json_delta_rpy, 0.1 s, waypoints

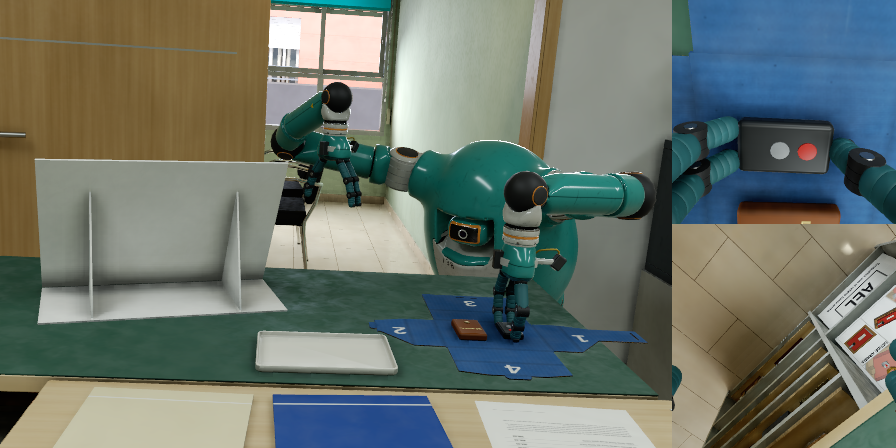R 418 -222 131, 0 0 -100, 0 100 0, 126, tips 0 -75 146, 12 74 147, -12 74 147. L 623 370 19, 0 0 -100, 75 66 0, 55, tips 0 37 145, 12 -36 147, -12 -35 147. Base. Camera 1769 898 447, -76 -62 -21, -64 77 6

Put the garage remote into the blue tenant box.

{"right": {"position": {"x": 0.0, "y": 0.1, "z": 0.0}}, "left": {"position": {"x": 0.0, "y": 0.3, "z": -0.2}, "rotation": {"roll": 0.2, "pitch": 0.2, "yaw": 0.9}, "grip": 0.49, "thumb": {"thumb_x": 0.0, "thumb_y": 3.9, "thumb_z": 0.2}, "index": {"index_x": 0.0, "index_y": -3.4, "index_z": 0.1}, "middle": {"middle_x": 0.0, "middle_y": -3.4, "middle_z": 0.1}}, "base": {"forward": 0.1, "left": -0.2, "turn_left": 0.0}}
